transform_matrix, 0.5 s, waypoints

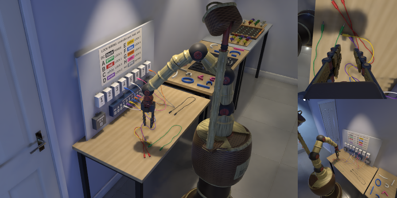R 422 303 168, 0 -3 -100, 83 55 -1, 34. Base. Camera -832 1452 1453, 62 -57 -54, -67 -74 1
matrix: -0.553 0.833 0.003 0.422 0.833 0.553 -0.027 0.303 -0.024 -0.013 -1.000 0.168; gripper: 0.034
base: 0.000 0.000 0.000

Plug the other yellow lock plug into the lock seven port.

matrix: -0.962 0.270 -0.025 0.418 0.270 0.963 -0.005 0.312 0.023 -0.011 -1.000 0.160; gripper: 0.026
